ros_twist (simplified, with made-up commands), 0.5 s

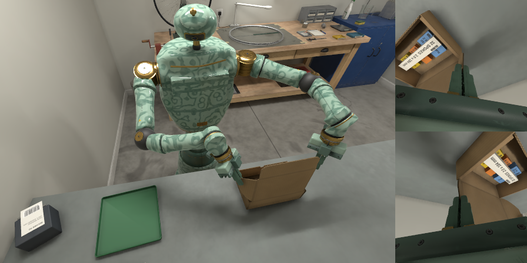R 558 60 172, 46 43 -78, -75 65 -8, 2. L 564 375 188, 22 -12 -97, 76 64 9, 2. Base. Camera 882 -159 824, -69 12 -72, 20 98 -3

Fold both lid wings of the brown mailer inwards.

right_twist: {linear: {x: -0.048, y: 0.064, z: -0.012}, angular: {x: 0.16, y: -0.13, z: -1.26}}
right_gripper: {position: 0.001}
left_twist: {linear: {x: -0.042, y: -0.054, z: -0.010}, angular: {x: -0.17, y: -0.13, z: 1.28}}
left_gripper: {position: 0.000}
cmd_vel: {linear: {x: 0.000, y: 0.000}, angular: {z: 0.000}}
